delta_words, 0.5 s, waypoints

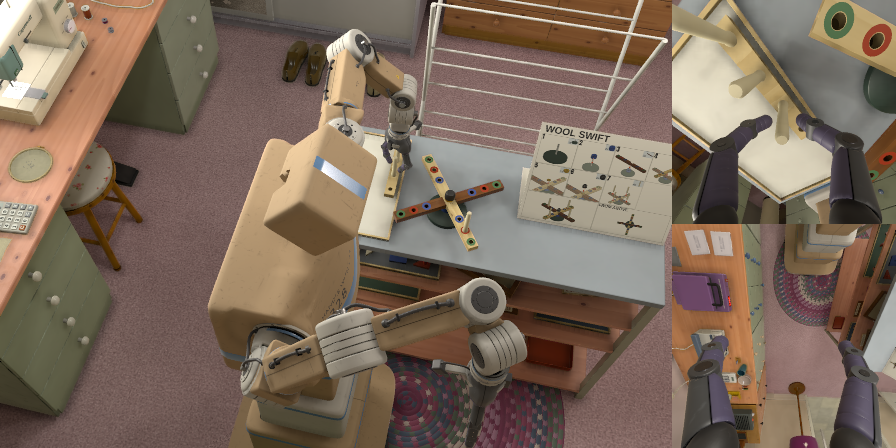R 245 1239 416, 3 100 -1, 23 0 97, 126, tips 0 -74 146, 0 74 147. L 175 1715 1298, 0 100 0, 67 1 -74, 27, tips 0 22 146, 0 -21 146. Base. Camera 1793, 0 84 54, 100 0 0

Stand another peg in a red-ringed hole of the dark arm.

R right 0 tipaway 0t500500500i500500500 L down 11 tipaway 0 close 1t500498500i500502500
